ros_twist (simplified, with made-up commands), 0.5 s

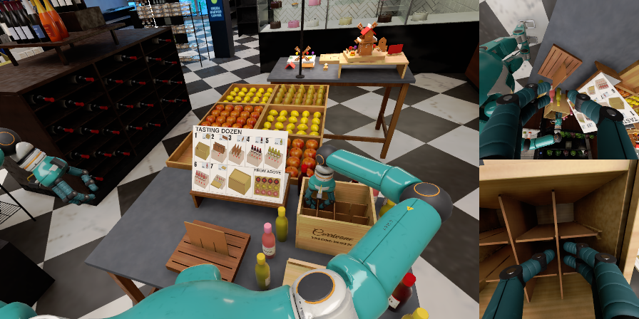R 463 -411 166, 1 5 -100, 43 90 4, 13, tips 0 -15 145, 12 15 147, -12 14 147. L 435 316 427, 1 -49 -87, 100 1 1, 26, tips 0 22 146, 12 -21 147, -12 -21 147. Base. Camera -132 -125 902, 79 -2 -61, -11 -99 -11

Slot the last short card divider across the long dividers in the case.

right_twist: {linear: {x: -0.002, y: 0.009, z: 0.120}, angular: {x: 0.00, y: 0.00, z: -0.03}}
right_gripper: {position: 0.013}
right_thumb: {thumb_x: 0.000, thumb_y: 0.000, thumb_z: 0.000}
right_index: {index_x: 0.000, index_y: 0.000, index_z: 0.000}
right_middle: {middle_x: 0.000, middle_y: 0.000, middle_z: 0.000}
left_twist: {linear: {x: 0.000, y: 0.000, z: 0.000}, angular: {x: 0.00, y: 0.00, z: 0.00}}
left_gripper: {position: 0.026}
left_thumb: {thumb_x: 0.000, thumb_y: 0.000, thumb_z: 0.000}
left_index: {index_x: 0.000, index_y: 0.000, index_z: 0.000}
left_middle: {middle_x: 0.000, middle_y: 0.000, middle_z: 0.000}
cmd_vel: {linear: {x: 0.000, y: 0.000}, angular: {z: 0.000}}
